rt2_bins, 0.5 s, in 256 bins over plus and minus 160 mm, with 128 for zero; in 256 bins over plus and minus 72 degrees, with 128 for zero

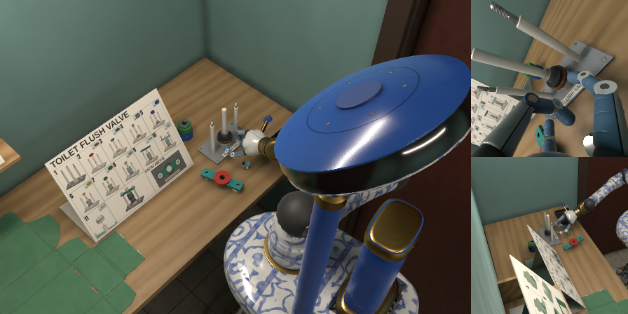R 479 -291 73, 90 -10 -42, -42 4 -91, 57, tips 0 27 101, 36 20 147, -36 20 147. Base. Camera -244 680 1472, 37 -50 -78, -80 -59 0

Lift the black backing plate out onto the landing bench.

0 159 122 122 128 128 128 153 128 129 127 128 128 128 128 128 128 128 128 128
